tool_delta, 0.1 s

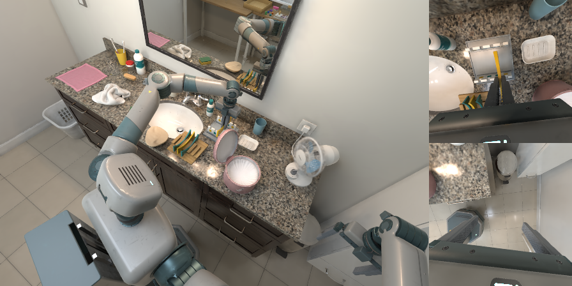R 503 731 113, 0 100 0, 67 0 -74, 128. L 146 865 778, -1 100 -1, 84 0 -54, 7. Base. Camera 984, 8 80 60, 99 -10 0

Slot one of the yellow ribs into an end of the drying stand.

R500500500500500500500 L541518511500502500493 B500500500
